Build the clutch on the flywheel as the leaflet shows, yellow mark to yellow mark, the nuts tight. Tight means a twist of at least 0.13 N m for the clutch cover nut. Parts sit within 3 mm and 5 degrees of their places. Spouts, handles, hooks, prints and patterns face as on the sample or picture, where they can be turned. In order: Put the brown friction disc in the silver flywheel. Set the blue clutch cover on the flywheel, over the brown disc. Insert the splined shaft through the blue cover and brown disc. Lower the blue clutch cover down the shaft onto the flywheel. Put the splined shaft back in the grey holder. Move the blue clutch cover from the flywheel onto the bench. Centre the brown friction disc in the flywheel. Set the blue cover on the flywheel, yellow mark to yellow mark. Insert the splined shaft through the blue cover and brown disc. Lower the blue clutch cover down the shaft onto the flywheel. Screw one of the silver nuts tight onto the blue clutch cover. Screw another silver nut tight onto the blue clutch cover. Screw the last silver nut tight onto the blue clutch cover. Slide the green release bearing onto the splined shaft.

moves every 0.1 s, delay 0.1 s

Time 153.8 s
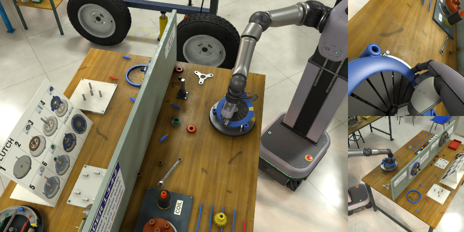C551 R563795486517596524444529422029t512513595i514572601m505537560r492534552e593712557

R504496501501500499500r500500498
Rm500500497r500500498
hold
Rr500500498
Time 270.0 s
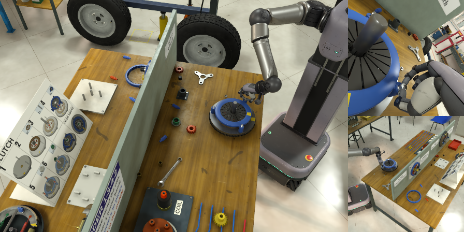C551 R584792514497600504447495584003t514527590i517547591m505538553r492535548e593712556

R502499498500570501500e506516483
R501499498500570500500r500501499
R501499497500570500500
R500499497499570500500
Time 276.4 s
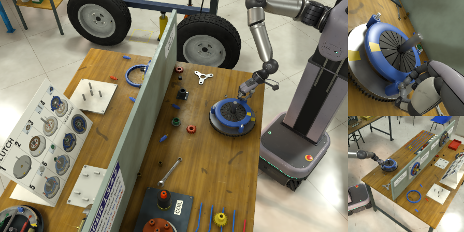C551 R583792515496600500401496489002t513527590i516547591m505537556r492534551e590704575

R504499498500571501500m500500498r500500498e506517450
R504499497500571501500e507519456
R503499497500572501500m500501498r500501498e508521461
R502499496500572500500
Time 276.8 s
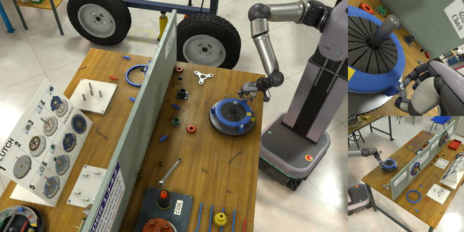C551 R584792515496600503421495561002t512527590i516546591m506537554r492534549e592709561

R502499496500572500500
R501499496500572500500
R501500497500572500500t504507497r500501499
R500500497500572500500e503515491
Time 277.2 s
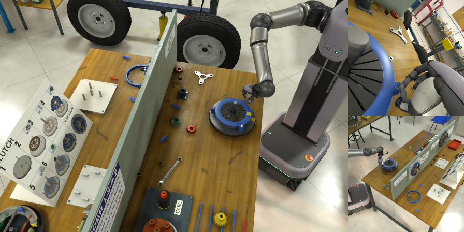C551 R585792514499600505487494599003t512527590i516547591m506538553r492535548e594716554

R499500497500572500500
R498499497500572501500
R498499498499572501500
R497499499499572501500
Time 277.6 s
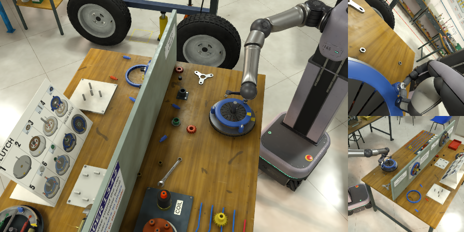C551 R585792513503600504560495580003t513527590i516547591m506538553r492535547e594720554

R497499499499572500500
R497499500500572500500
R497499501500572500500e488502556
R497499501500573500500
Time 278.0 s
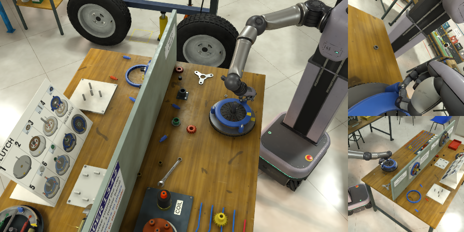C551 R584792512504600501600496505002t513528590i515547592m506538553r492535547e590721566

R498499502499569500500
R499499502499551499500
R500499502499530499500
hold
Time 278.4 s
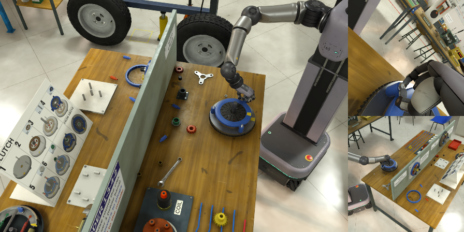C551 R584792512505600498589495455003t513528590i515548592m506538553r492535547e588720582

hold
R501499502
Rt504506497i501494496r500501500
R501499502500501501500t503503499i501497498
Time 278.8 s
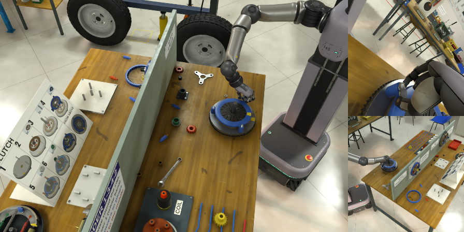C551 R584792512505600498588495453003t513528590i515548592m506538553r492536547e588720583

R501499503500502501500t499500500i500499500r500499500
R501499503500501501500t500498500i500501500r500499500
R501499503500497501500t500497500i500503500
R501500501500483501500t501496500i500503499
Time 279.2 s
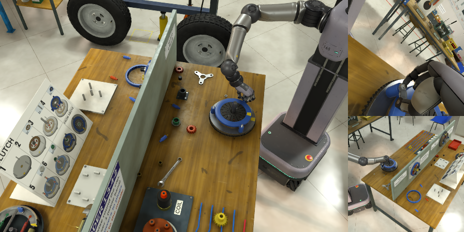C551 R584792513505600498588495452006t512526590i515550592m506538553r492535547e588720584

R501500500500462500500t501495500i499507499m500499502r500500502
R501500499500443500500t501498500m500500505r500499504
R502499499500432500500i499504500m500500505r500498505
R503499499500427500500t501501500m500500505r500499505
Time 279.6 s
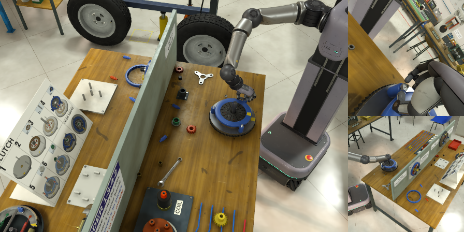C551 R584792513504600500599496510012t513522590i514557591m506538557r492534552e589721571

R503499501500426500500m500499504r500500504
R502499501501426500500t501500500m500499504r500500503
R501498501501426500500
R501498501501426500500
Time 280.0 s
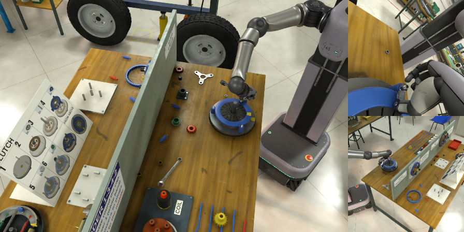C551 R584792514503600504561496579012t514522590i514557591m506537562r492534555e593721556

R501498501501426500500
R501499502501426500500
R501499502501426500500
R501499501501426500500
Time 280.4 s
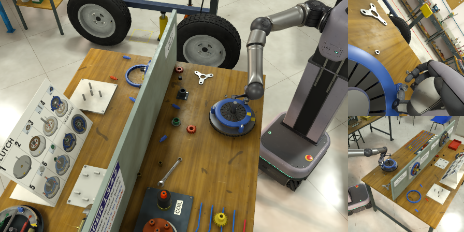C551 R584792514499600505494495600012t514522590i514557591m506537562r492534555e594715553

R500499501501426500500e495478518
R500499501500426500500
R500499500500426500500
R501499500500426500500
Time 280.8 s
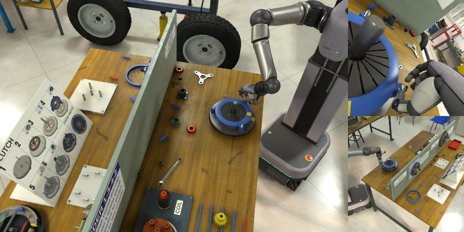C551 R583792514496600503423495564012t514522590i514557591m506537562r492534555e592708559

R501498499501426500500e492482545
R501498499501426500500
R501498499500426500500
R501499499500426500500
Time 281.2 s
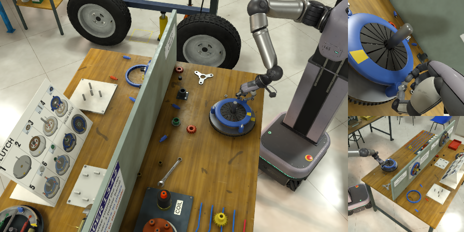C551 R582792514495600500401495488012t514522590i514557591m506537562r492534555e590703574

R502499499500426500500
R502499498500426500500
R503499498500425500500
R502499498499425500500t500501500i500499500
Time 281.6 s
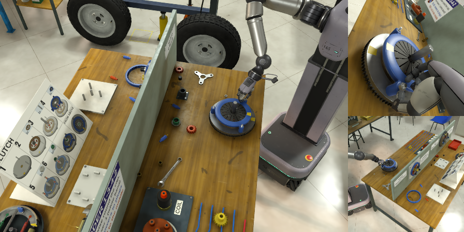C551 R583792514497600497440496420012t514522590i514557591m506537562r492534555e591699589

R502499498499425500500t500504499i500496499m500500499r500500499
R502498499499437500500t500505500i500495500m500500501r500500501
R502498500500457500500
Rt500498500i501496500r500500501
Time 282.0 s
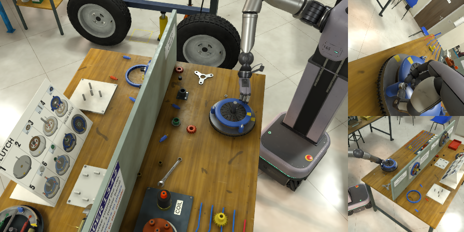C551 R583792513500600495511495401006t515526591i515552592m506536562r492533556e593694585

R502499501500495499500i501495500
R502499500500515499500t500497500
R502500500500538499500t500500499i500499499
R501500501500557500500t500504499i500497498m500500498r500500498e497518527
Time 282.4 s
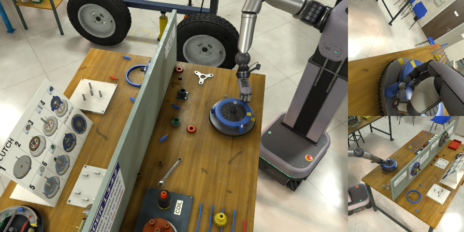C551 R583792513500600495500495400007t514523590i515550592m506537563r492533556e593694586

R501499502500568500500t501507498i501495497m500500497r500500497
R501499504501572500500t501508498i501494497
R501498503501573500500m500500497r500500497
R502498502500574501500t501506498i501494498m500500497e494514460
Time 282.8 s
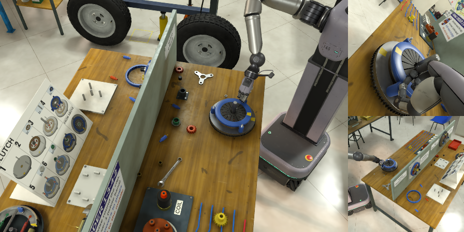C551 R583792514497600498424496435003t515527590i516548591m506537559r492534552e591701589

R502498502500575501500r500500498
R503499501500575502500t501507497m500500497r500500498
R503499501500575501500i501494497r500500498
R503499500500575501500e505518447
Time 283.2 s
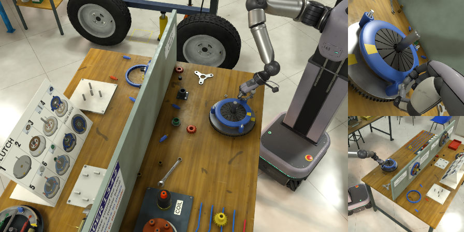C551 R583792514496600500400496501003t514526590i516547591m506537556r492534550e590704572

R503499500500575501500m500500498r500501498
R503499499501575501500
R503499499501574500500
R503499498500575500500m500501498r500501499
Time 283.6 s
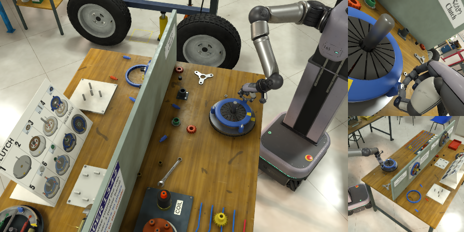C551 R584792515496600504432495573003t514526590i516547591m506537554r492535548e592710558

R502499498500575500500
R501499498500575500500e506517483
R501499498500575500500
R500499498500575501500
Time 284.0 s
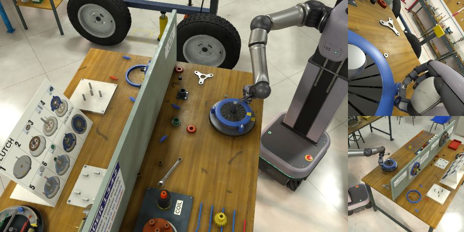C551 R585792514501600506517494598004t514526590i516547591m506538553r492535548e594716553

R500499498499575501500
R499499498500575501500
R499499498500575501500
R498499499500576501500
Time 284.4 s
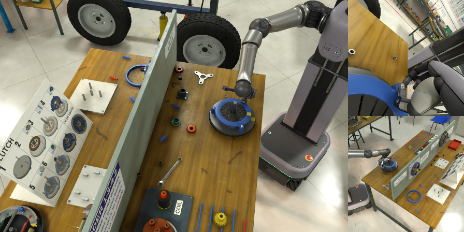C551 R585792513504600504577495563004t514526590i516547591m506538553r492535548e593721557

R498499499499576501500e486504552
R497499500499576500500
R497499500499576500500
R498499501499564500500
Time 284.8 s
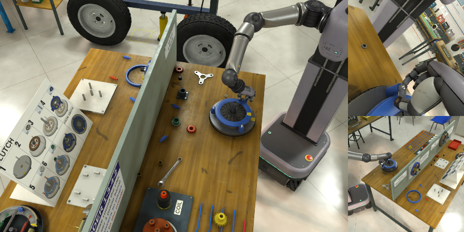C551 R584792513505600500599495487003t514527590i516548591m506538553r492535548e589721574

R499499500499542500500
R499499500
hold
hold
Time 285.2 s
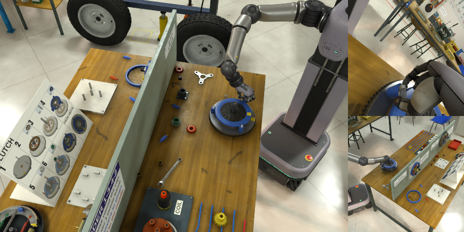C551 R584792513505600498588495453003t514527590i516548592m506538553r492535548e588720583

hold
R500499501
hold
R500499501500501500500t501503499i500496498
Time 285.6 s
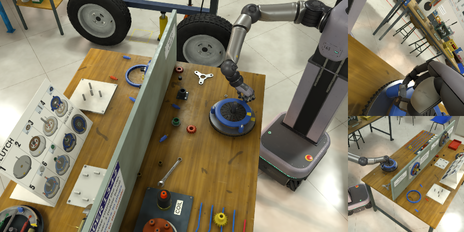C551 R584792513505600498588495453003t514527590i516548592m506538553r492535548e588720584

R500499501500502500500t500499500i500499500
R500499501500501501500t500498500i500501500
R500499500500497501500t500497500i500503500
R501500500500482501500t500496500i500504499
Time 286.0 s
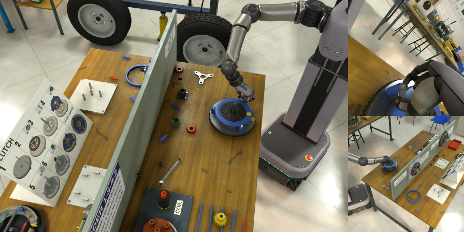C551 R584792513504600498588495452006t514526590i515550592m506538553r492535548e588720584

R501500500500461500500t500496500i500507499m500499502r500499502
R502500500500442500500t500498500i499506499m500499506r500499504
R503499499500431500500i499503500m500499507r500498505
R503499499501427500500m500499506r500499505
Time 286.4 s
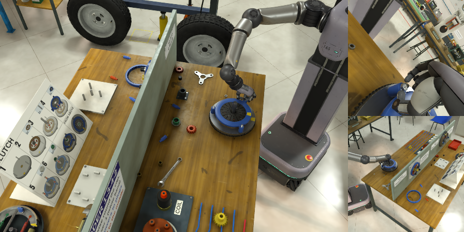C551 R584792513504600500600496501012t514522590i515557591m506536558r492534551e589721570

R503498501501426500500m500500504r500500504
R502498501501425500500
R502498501501425500500m500501502
R502499501501425500500r500500501
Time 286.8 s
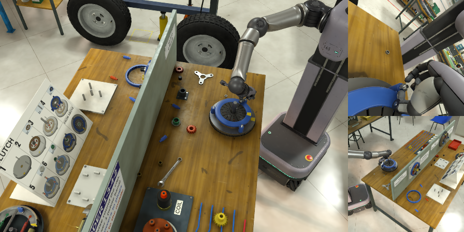C551 R584792514503600503567496574011t514523590i514556591m506536562r492534555e593721556

R501498501501425500500
R501498502501425500500
R500498502501425500500
R500499501501426500500e496481513
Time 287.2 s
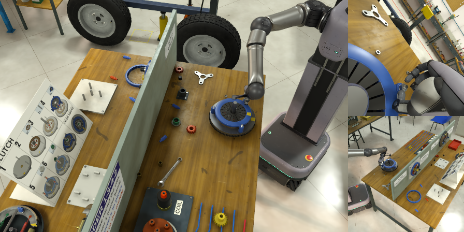C551 R584792514499600505492495600012t514523590i514556591m506537562r492534556e594715553

R500499501501426500500
R500499500500426500500
R500499500500425500500
R501499500500425500500
